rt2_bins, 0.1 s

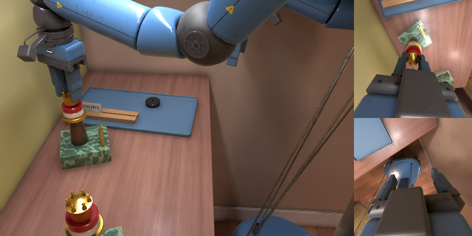R 324 -225 147, 8 0 -100, 0 -100 0, 94. L 609 188 179, 0 0 -100, -99 15 0, 34. Camera 152 677 561, 30 -75 -58, -93 -38 1

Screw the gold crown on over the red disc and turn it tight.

0 128 128 128 128 128 128 0 128 128 128 128 128 94 131
